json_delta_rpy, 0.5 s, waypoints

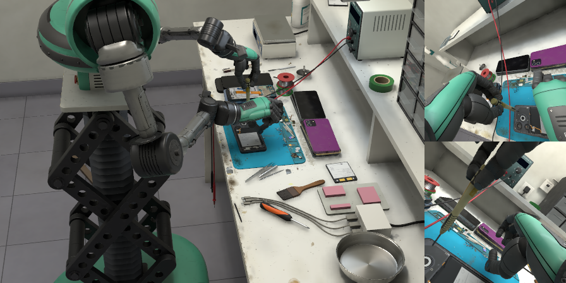R 427 52 814, 60 12 -79, 77 16 62, 15, tips 17 26 106, 17 68 108, 7 44 74, -10 40 66, -21 39 59. L 363 136 902, 6 3 -100, -84 -54 -7, 7, tips 15 -36 124, 24 -57 125, 6 -57 125, -10 -42 60, -22 -41 54. Base. Camera 75 -1509 1888, 9 81 -58, 99 -12 -1

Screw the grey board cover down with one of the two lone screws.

{"right": {"position": {"x": 0.0, "y": -0.1, "z": 0.0}, "grip": 0.16, "thumb": {"thumb_x": 0.1, "thumb_y": -0.8, "thumb_z": 0.3}, "index": {"index_x": -0.4, "index_y": 0.2, "index_z": -0.1}, "middle": {"middle_x": 0.0, "middle_y": 0.0, "middle_z": 0.1}, "ring": {"ring_x": -0.1, "ring_y": 0.0, "ring_z": 0.1}, "little": {"little_x": 0.2, "little_y": 0.0, "little_z": 0.1}}, "left": {"position": {"x": -7.3, "y": 4.7, "z": -6.9}, "rotation": {"roll": 0.0, "pitch": 0.1, "yaw": -0.1}, "grip": 0.00, "thumb": {"thumb_x": 0.2, "thumb_y": -4.2, "thumb_z": -0.9}, "index": {"index_x": -0.5, "index_y": 3.4, "index_z": -1.1}, "middle": {"middle_x": 0.0, "middle_y": 0.2, "middle_z": -0.8}, "ring": {"ring_x": -0.2, "ring_y": 0.2, "ring_z": -0.8}, "little": {"little_x": 0.8, "little_y": -0.2, "little_z": -1.4}}, "base": {"forward": 0.3, "left": -0.1, "turn_left": 0.0}}
